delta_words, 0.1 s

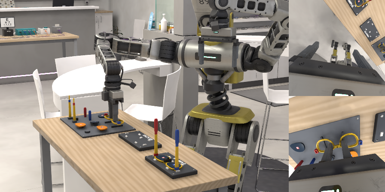R -131 547 1926, 0 100 0, 44 0 -90, 28. L 253 272 1651, 0 100 0, -86 0 50, 110. Camera 583, 0 23 97, 100 0 0

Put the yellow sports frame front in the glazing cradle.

R right 24 up 14 near 49 tipaway 0 close 4 L right 0 tipaway 0
